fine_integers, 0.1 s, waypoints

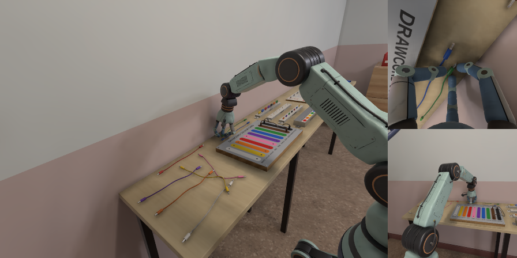R 623 -160 14, 23 0 -97, 97 -1 23, 23, tips 0 -20 133, 16 9 147, -17 9 147. Base. Camera 53 584 495, 66 -62 -42, -72 -69 -9
62347,-15998,1438,21104,20862,2504,2309,0,-2049,13281,1643,920,14659,-1688,940,14699,0,0,0

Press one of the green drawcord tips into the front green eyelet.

62335,-16001,1884,21064,20811,2560,2574,0,-2253,13480,1484,872,13961,-2479,1442,14651,3,-2,1
